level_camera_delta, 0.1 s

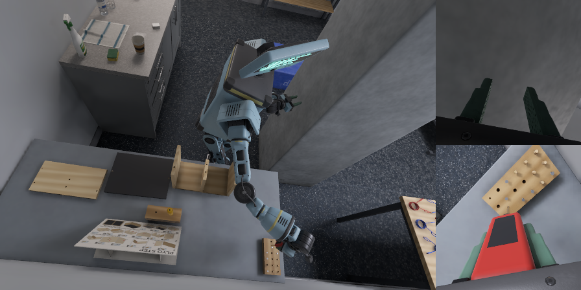R 497 1094 64, -1 100 0, -57 0 -82, 42. L 692 982 933, 92 -1 38, -38 -1 92, 44. Base. Camera 2058, 13 87 48, 99 -15 0

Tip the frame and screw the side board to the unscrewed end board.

R501499500500500500490 L500500500 B500500500
